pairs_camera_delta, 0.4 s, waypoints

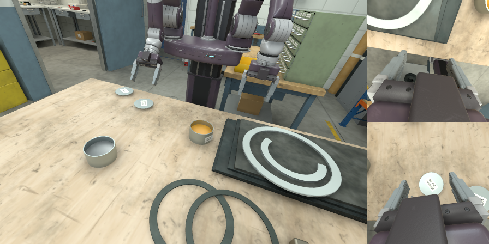R -178 -187 754, -24 97 -9, -96 -22 17, 94. L 276 -108 660, -8 80 59, -93 -27 23, 94. Camera 434, 8 -80 -59

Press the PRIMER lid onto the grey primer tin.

R: position x=-5 y=+23 z=+49 rotation rx=-7.6 ry=-2.7 rz=+0.7 | L: position x=+0 y=+0 z=+0 rotation rx=+0.0 ry=+0.0 rz=+0.0
